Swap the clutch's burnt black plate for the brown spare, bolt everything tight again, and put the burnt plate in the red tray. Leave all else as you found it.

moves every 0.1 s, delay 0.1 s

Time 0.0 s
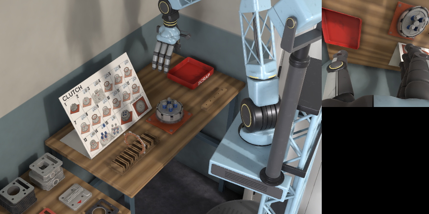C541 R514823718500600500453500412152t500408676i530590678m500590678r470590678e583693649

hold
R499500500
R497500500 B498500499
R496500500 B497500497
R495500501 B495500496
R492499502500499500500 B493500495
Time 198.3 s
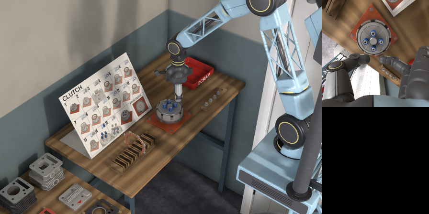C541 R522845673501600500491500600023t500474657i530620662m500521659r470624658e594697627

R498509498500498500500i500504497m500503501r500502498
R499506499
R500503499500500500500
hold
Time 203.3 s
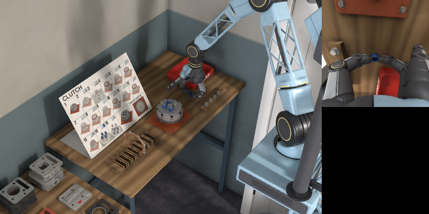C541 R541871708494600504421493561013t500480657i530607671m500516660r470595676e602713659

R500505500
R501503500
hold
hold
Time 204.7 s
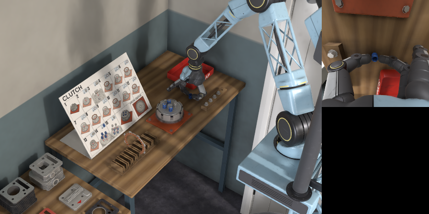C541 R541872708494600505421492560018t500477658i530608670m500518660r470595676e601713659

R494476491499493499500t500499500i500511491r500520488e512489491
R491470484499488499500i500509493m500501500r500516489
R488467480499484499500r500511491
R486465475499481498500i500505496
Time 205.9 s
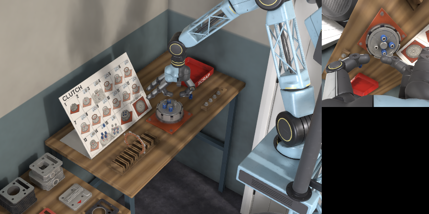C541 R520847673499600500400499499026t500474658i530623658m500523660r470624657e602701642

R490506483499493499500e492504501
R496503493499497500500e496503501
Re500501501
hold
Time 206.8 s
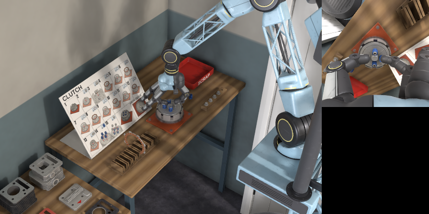C541 R515849665500600500401500487026t500474658i530622659m500523660r470624657e598703642

R500516500
R500517500
R500514500
R500508500
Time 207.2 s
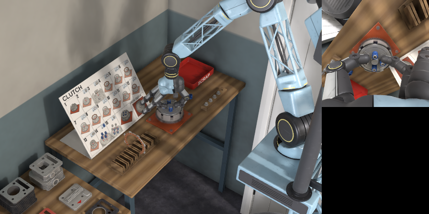C541 R515854664500600500401500487026t500474658i530622659m500523660r470624657e595705645

hold
hold
R500500500
hold
Rt500502500i500502498m500498500
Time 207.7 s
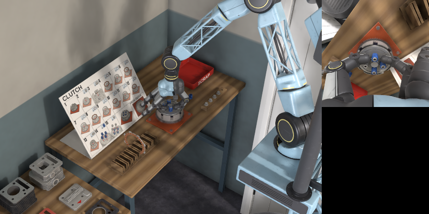C541 R515857664500600500401500487026t500474658i530622659m500523660r470624657e594706645

Rt500505500m500495500
hold
Rt500504500i500503497m500495500
Rt500503500m500495500
Rt500503500m500495500
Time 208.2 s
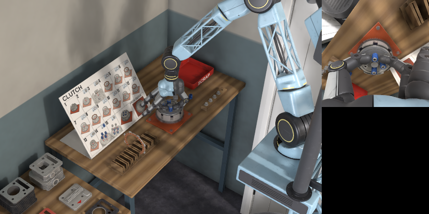C541 R515857665500600500401500487017t500478658i530621660m500518660r470624657e594706645

Rt500499500m500498500
Rt500500499i500503497m500498498r500499501
Rt500502498i500499500m500495497r500494505
Rt500503498i500495504m500494496r500493506
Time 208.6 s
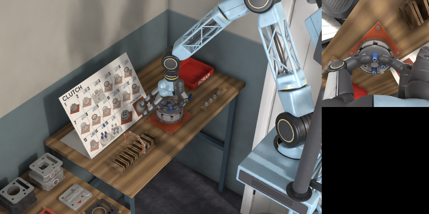C541 R515857665500600500401500487015t500478658i530621661m500516660r470624657e594706645

Rt500504498i500493506m500494497r500492506
R500498500t500504499i500494504r500492506
R500496500i500496503r500492506
R500492500i500496502m500494498r500492505
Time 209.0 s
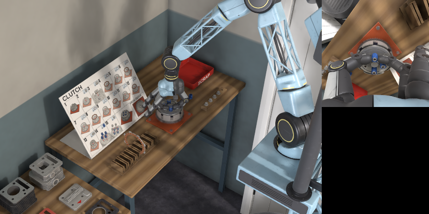C541 R515857665500600500401500487013t500479657i530611668m500515659r470615665e594706645

R500489500i500494504r500492505
R500485500i500496502r500492505
R500483500i500495503r500492505
R501483502i500496502r500492505
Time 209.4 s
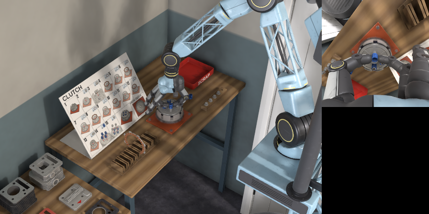C541 R515852665500600500401500487013t500479657i530606671m500515660r470605671e596704643

R504485506500502500500i500495503r500492504
R509488516500507501500
R515490527500512501500
R524495541500518502500i500498501r500497501
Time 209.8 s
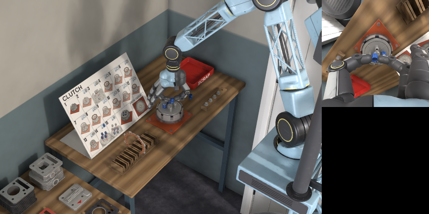C541 R517846669499600500400499493013t500479657i530601674m500515660r470597675e600701641

R528501550500523502500e517501511
R530509552500526503500e513504515
R527518548500526503500e506507516
R523528540501526502500e498510516
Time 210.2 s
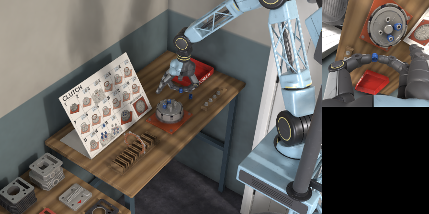C541 R528848688496600501403496526013t500479657i530600675m500515660r470594676e606701644

R519534533501525502500
R515536526502521502500
R511534519502516501500
R506531511501509501500
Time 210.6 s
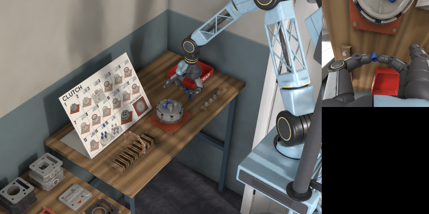C541 R536861701494600503417493555013t500479657i530600675m500515660r470594676e605706652

R503526505501504500500
R502521502501502500500
R499515499
R500511499
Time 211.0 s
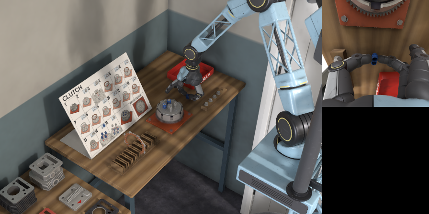C541 R537871703494600504421493561013t500479657i530600675m500515660r470594676e600711657

R500507500
R500504500
hold
hold
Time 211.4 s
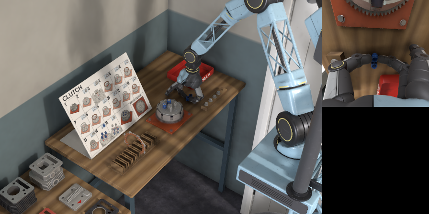C541 R537874703494600505421492561013t500479657i530600675m500515660r470594676e598713658

hold
Rt500502499m500497498
R500500500500499500500t500500499m500499500
Rt500499500m500501500
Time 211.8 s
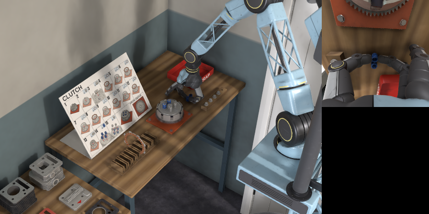C541 R537874703494600505421492561013t500479657i530600675m500516660r470594676e598713658

R500500500500500500500t500499500
R500499500t500499500m500501499
R500496500t500498500m500501499
R500492500t500494501i500502499m500505500r500502499
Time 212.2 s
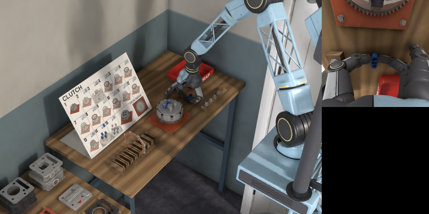C541 R537874703494600505421492560016t500478657i530600675m500517660r470594676e598713658

R500488499500501500500t500494500i500513492m500507500r500515492
R498483497500503500500t500496500i500515491r500520489
R494479494499506500500t500499500i500515490m500503500r500518490
R490473489499511499500t500501500i500512491r500515490
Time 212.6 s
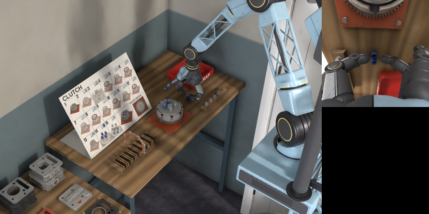C541 R537868703494600505422492563027t500473657i530612668m500523660r470609669e600711655

R487468485499516498500i500510492r500512491
R484465481499519498500i500509492
R482465479498520499500i500505496r500505495
R479470476498521499500i500503497e494489476
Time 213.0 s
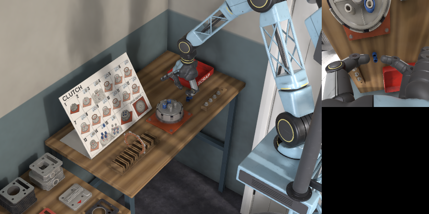C541 R531855696497600505439494579026t500474657i530622659m500524660r470623659e598704645

R474476470498522499500
R468486463497521499500
R464493459497520499500i500501499
R466501460498519499500r500501500
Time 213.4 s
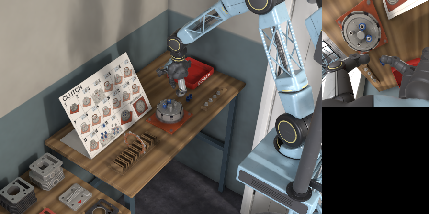C541 R520847683499600502465498594026t500474657i530624657m500524660r470624657e594700635

R470505466498517499500
R480507476498512500500
R488506487499507500500
R496504494
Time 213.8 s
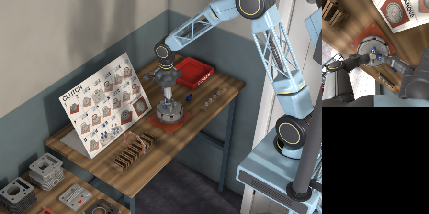C541 R509848671500600500486500599026t500474657i530624657m500524660r470625657e585702630

R499501498500501500500
hold
hold
hold
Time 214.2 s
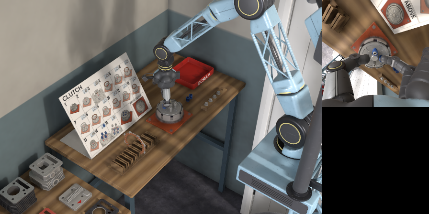C541 R508849670500600500487500599026t500474657i530624657m500524660r470625657e584702630

R500504500
R500509501
R500514501
R500516501
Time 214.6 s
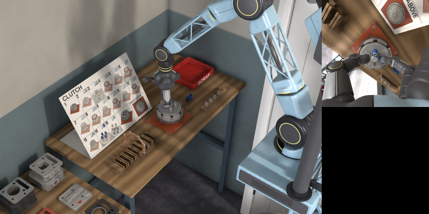C541 R508851670500600500487500599026t500474657i530624657m500524660r470625657e583703630

R500515500
R500512500
hold
R500501500
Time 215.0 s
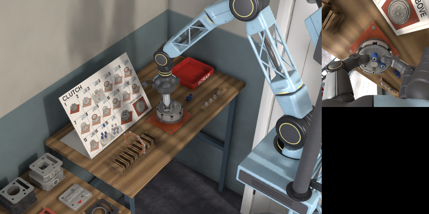C541 R508857671500600500487500599026t500474657i530624657m500524660r470625657e580705633

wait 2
Rt500502500m500499500
Rt500505500m500495500
hold
Rm500495500
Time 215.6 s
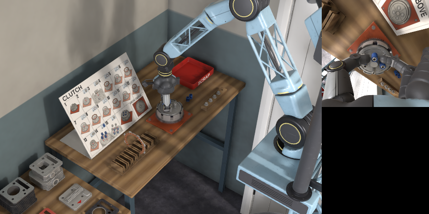C541 R508857671500600500487500599022t500476657i530624657m500521660r470625657e580705633

Rt500503500m500495500
Rt500498500m500495500
Rm500495500
Rt500499500m500499500
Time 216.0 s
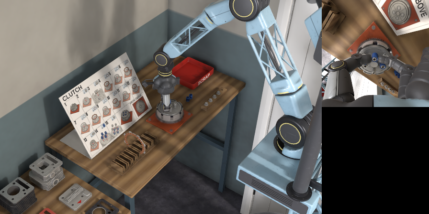C541 R508857671500600500487500599015t500478658i530624657m500516660r470625657e580705633

Rt500503499i500497503m500498498r500498502
Rt500506498i500493506m500496497r500493506
Rt500505498r500492507
R500498500t500505499i500492506m500494498r500492507
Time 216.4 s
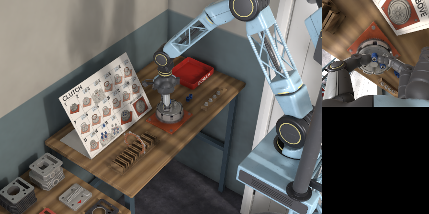C541 R508857671500600500487500599013t500478657i530621661m500515659r470621660e580705633

R500496500t500504499i500492506r500492506
R500492500i500492506r500491506
R500489500i500492505r500493505
R500486500i500492505m500493497r500492505
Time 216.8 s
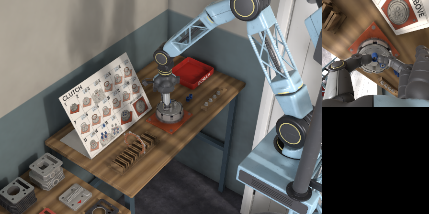C541 R508855671500600500487500599013t500479657i530612667m500515660r470611668e581705632

R500485500i500492505r500492505
R501484501i500492505r500495503
R503484503500498500500i500492504r500496502
R510487510500494500500e514495503
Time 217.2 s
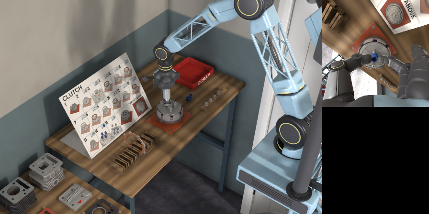C541 R509849671500600500487500599012t500479658i530602673m500515660r470604673e584702630

R518491519501489500500r500497501e518496508
R527496532502482501500t500504498i500496501r500496502
R533501538502476501500
R535510540502473501500r500496502
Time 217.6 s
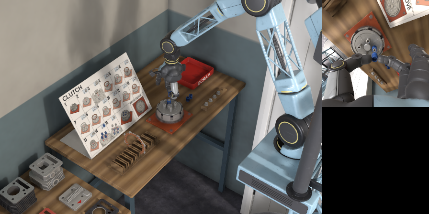C541 R517846680499600502468498595012t500479658i530596676m500515660r470600674e590700632

R533519537502473501500
R528529530502473501500
R522535524503474502500
R516537519502478502500r500498501
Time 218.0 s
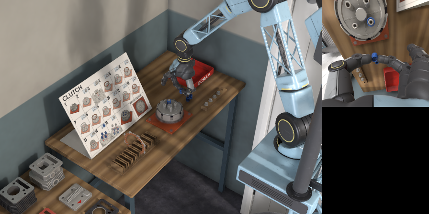C541 R529854694496600503435495576012t500479657i530594676m500515660r470597676e598703642

R512534513502484501500
R507528507501491501500
R503524503501496501500
R501518501
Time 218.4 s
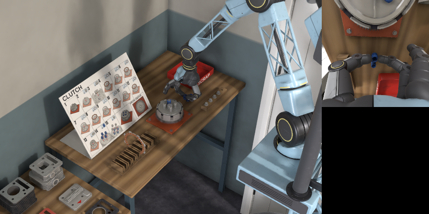C541 R533867698494600504421492561012t500479657i530594676m500515660r470595676e599709652

R500515500
R500509499
R500506500
R500503500
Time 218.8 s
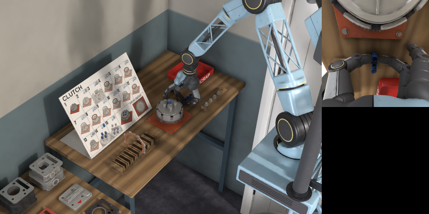C541 R534873699493600505421492560012t500479657i530594676m500515660r470595676e596712655

R500502500
hold
hold
Rt500502499m500497498
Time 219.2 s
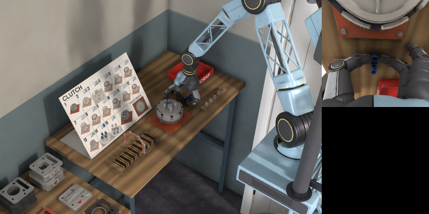C541 R534874699493600505421492560012t500479657i530594676m500515660r470595676e596712655

Rt500500501m500499500
Rt500499500m500501500
hold
R500499500t500498500m500501500
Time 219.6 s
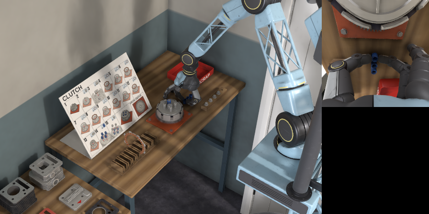C541 R534874699493600505421492561015t500479658i530594676m500517661r470595676e596712655

R500497500t500498500i500502499m500501500r500502499
R500492500t500494500i500504498m500506499r500504498
R500488500500499500500t500494500i500517491m500507499r500516491
R498482498500496499500t500496500i500520489r500517490
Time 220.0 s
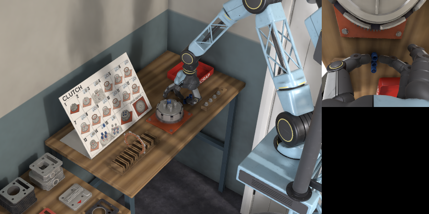C541 R534872699493600505421492560021t500476657i530597675m500520660r470598675e596712655

R496477496499492499500t500499500i500517490m500503500r500516490
R492470492499486499500t500501500i500515489r500515489e516490494
R491466490499481498500i500511492r500512491e517489493
R488463487499477497500r500509493e514489491
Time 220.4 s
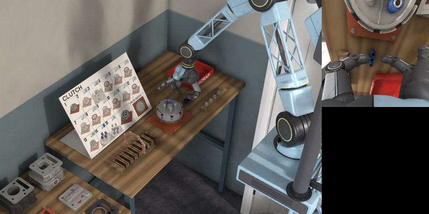C541 R531861696494600503413493548027t500473657i530618662m500524660r470618663e600708652

R483464483499475497500i500504497e510491490
R478471476499474497500i500501499e503494492
R473480471499475497500r500501499
R471492469499477498500
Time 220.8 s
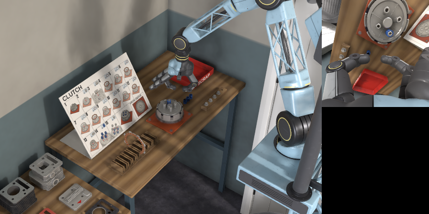C541 R524848688497600501401497515027t500474657i530624658m500524660r470624658e604704648

R472501470499480498500i500503498
R480505478500485498500
R487506487500491499500i500502498
R495504494500496500500i500501499
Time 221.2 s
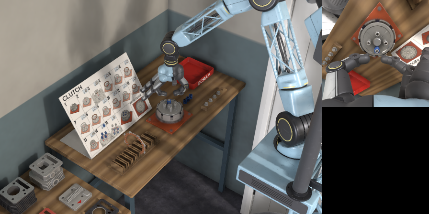C541 R514848678501600500401501489027t500474657i530624657m500524660r470623658e599706648

hold
Rr500502498
hold
hold
R500504500
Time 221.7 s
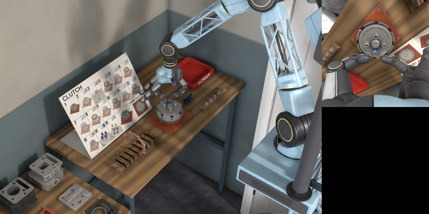C541 R513849677500600500401500487027t500474657i530625657m500524660r470623659e598706648

R500508500
R500514500
R500517500
R500516499
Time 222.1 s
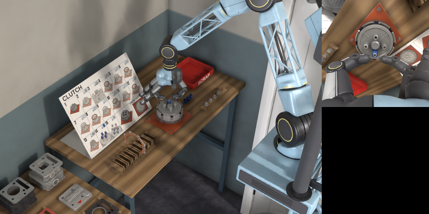C541 R513853677500600500401500487027t500474657i530625657m500524660r470623659e597707649

R499512499
R499506500
R500502500
hold
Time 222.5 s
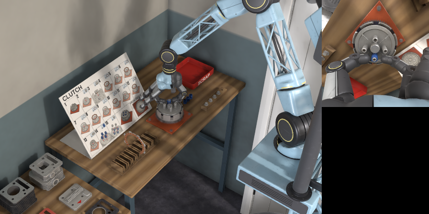C541 R513857677500600500401500487027t500474657i530625657m500524660r470623659e594710651

hold
Rt500503500m500497500r500502498
Rt500505500m500495500
hold
Rm500495500
Rt500503500m500495500
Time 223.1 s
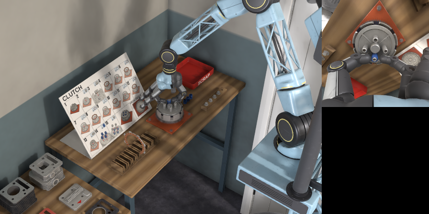C541 R513857677500600500401500487019t500477657i530625657m500520660r470622659e594710651

Rt500498500m500495500
Rt500498500m500495500
Rt500500499i500499501m500499499r500502498
Rt500503499i500495505m500497498r500499500
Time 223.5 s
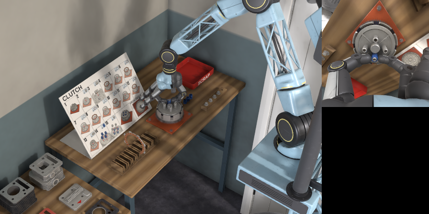C541 R513857677500600500401500487015t500477658i530625657m500516660r470622659e594710651

Rt500505498i500493506m500496497r500495504
R500499500i500493506r500492506
R500497500t500505499i500492506m500494498r500493505
R500494500i500492506r500496503
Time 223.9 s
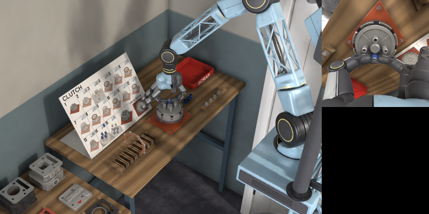C541 R513857677500600500401500487013t500479657i530619662m500515659r470614666e594710651

R500491500i500492506r500499501
R500487500i500492505
R500485500i500492505m500493497
R501484500
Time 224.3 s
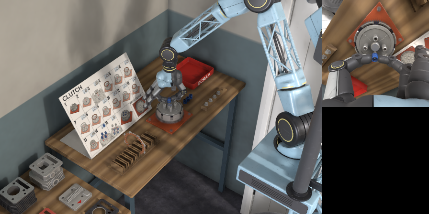C541 R513854677500600500401500487013t500480658i530610669m500515660r470608670e596708649

R502484502499501500500i500493504r500499500
R507485507500506501500
R514489515500512501500e514494497
R522498522500520502500i500496502r500495503
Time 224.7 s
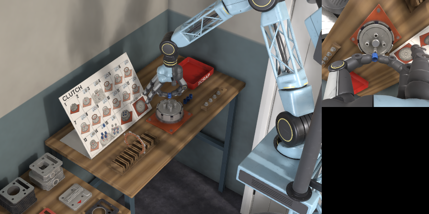C541 R514847678500600500400500490012t500479658i530602673m500515660r470607671e599705647

R527508529500527503500r500493504
R527520528500532503500
R524532524500534503500i500498501
R518539518501531503500
